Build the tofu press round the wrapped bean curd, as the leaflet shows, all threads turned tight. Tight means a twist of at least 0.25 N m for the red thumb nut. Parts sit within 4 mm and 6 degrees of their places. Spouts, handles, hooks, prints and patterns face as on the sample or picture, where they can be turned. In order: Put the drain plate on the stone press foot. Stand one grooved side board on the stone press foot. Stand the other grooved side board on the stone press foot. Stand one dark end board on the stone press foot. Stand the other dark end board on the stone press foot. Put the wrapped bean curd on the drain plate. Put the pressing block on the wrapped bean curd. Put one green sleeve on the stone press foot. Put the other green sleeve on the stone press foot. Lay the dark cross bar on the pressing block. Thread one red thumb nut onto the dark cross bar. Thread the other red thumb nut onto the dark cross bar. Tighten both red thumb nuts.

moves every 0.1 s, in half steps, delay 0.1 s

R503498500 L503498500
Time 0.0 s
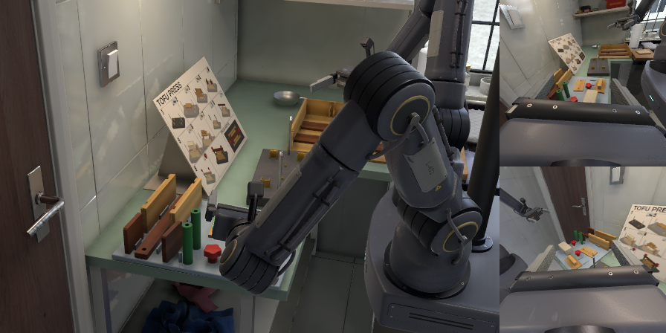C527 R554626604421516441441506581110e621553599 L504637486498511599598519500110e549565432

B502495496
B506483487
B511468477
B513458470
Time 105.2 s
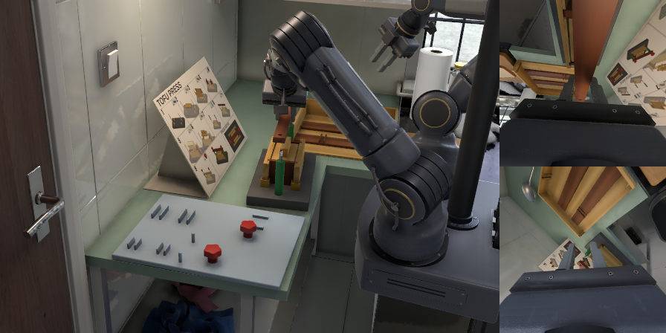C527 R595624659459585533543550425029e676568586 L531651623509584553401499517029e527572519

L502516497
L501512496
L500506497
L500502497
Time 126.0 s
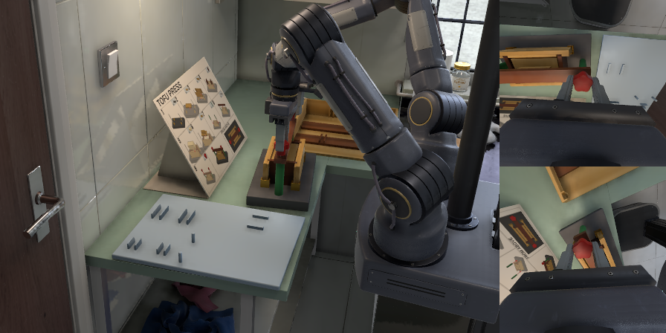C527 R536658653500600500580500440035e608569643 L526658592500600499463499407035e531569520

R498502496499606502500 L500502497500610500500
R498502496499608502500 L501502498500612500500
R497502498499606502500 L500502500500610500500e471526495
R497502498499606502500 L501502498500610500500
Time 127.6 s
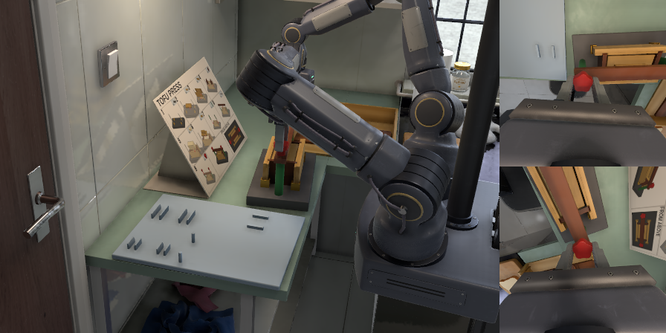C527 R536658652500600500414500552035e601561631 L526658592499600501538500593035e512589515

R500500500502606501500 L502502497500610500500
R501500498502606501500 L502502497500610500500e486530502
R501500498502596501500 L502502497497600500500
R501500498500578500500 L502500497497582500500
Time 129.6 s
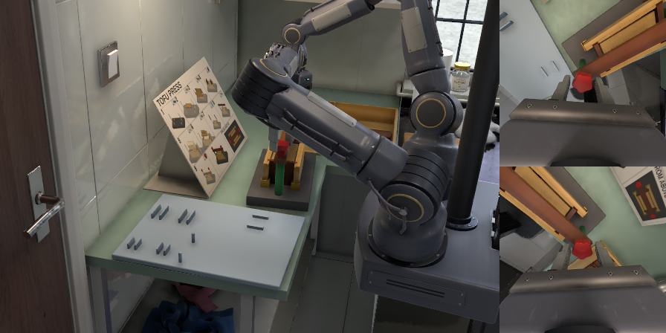C527 R536659653500600500430500572047e600560629 L526659592500600500564500577047e510593516

R501498498502392501500 L501498498500392500500
R501498496502392501500 L501498498500392500500
R501498496502392501500 L501498498500392500500e514476501
R501498498500390500500e508512522 L502498497500392500500
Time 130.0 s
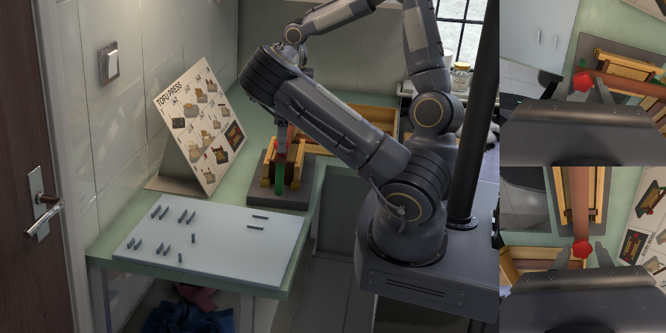C527 R536659652499600500400499492047e602562632 L526659592500600500482500598047e515586516

R501500498501388498500 L500498497500390500500
R501500498503388500500 L501500498500390500500
R501498496502390501500 L501498498502392501500
R502498497500390500500 L502498497500392500500e518478504
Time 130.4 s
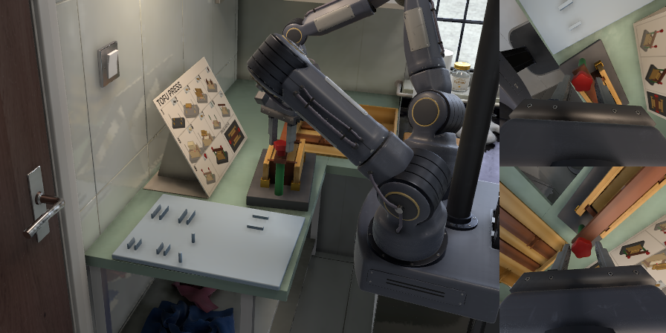C527 R536659653499600500429499429047e604563635 L526659592500600500423500564047e518582516

R501498498500390500500 L500498497500392500500
R500498497502390501500 L501500498500392500500
R501498498502390501500e508516519 L500498497500390500500
R502498497503390500500 L502498497500392500500
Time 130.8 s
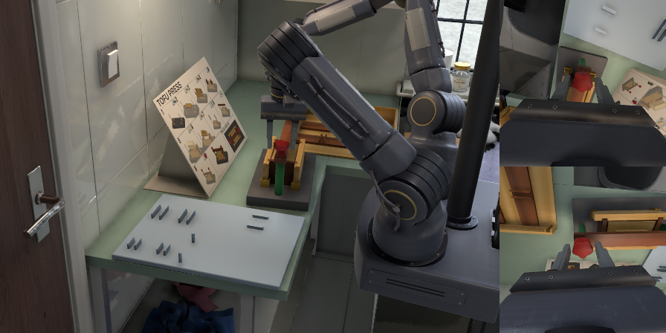C527 R536659652499600499501499400047e605565638 L526659592500600500400500492047e522576517

R501498498503390500500 L500498497502392501500e521482506
R501498496500390500500 L501498498502392501500
R502500497500390500500 L501500496501390498500
R501498498502392501500 L502498497501392498500
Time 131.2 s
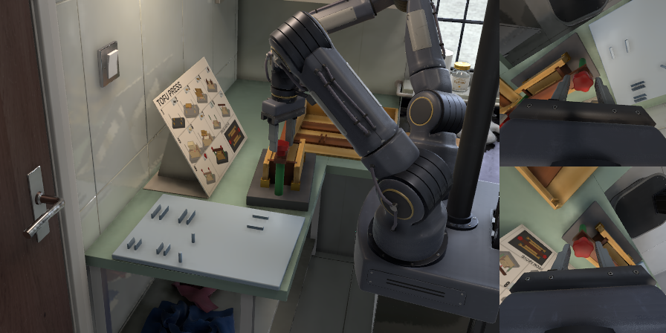C527 R536659652500600499572500431047e607568642 L526659592499600500435500424047e527572519

R501498498502390501500 L502498497500392500500
R502498497502388501500e507520523 L501498498500390500500e524486511
R501498498502392501500 L501498498500394500500
R500498497503406500500 L500500497500406500500
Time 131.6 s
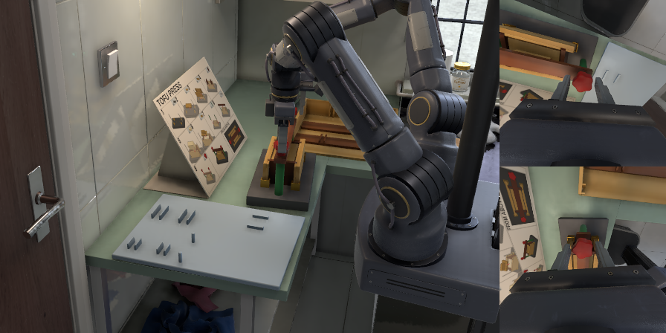C527 R536659653499600499599501512047e609572646 L526659592500600500517500402047e535567521

R500498497501422498500 L501498498502422501500
R500498497500452500500 L500498497500454500500
L501498496500484500500
R502498497
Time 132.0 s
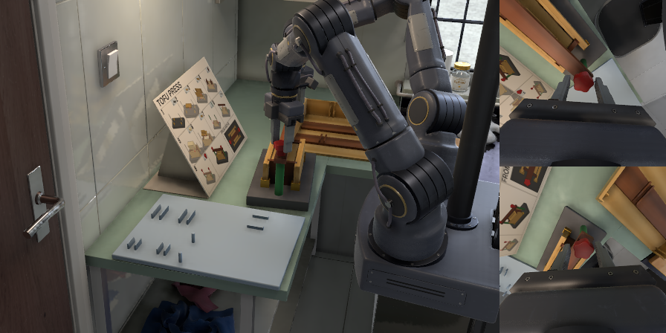C527 R536659653500600500588500547047e609573648 L526658592500600500552500414047e538565522

R502498497500500500485 L502498497502500501485
L501498498
hold
hold
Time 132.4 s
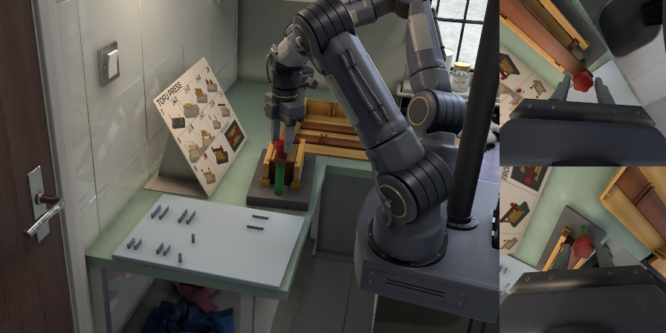C527 R536659652500600499588500548047e610573648 L526658592499600500552501415046e538565522

hold
hold
R500498497502506501500 L501500498500506500500
R500498497502530501500 L501500498500532500500
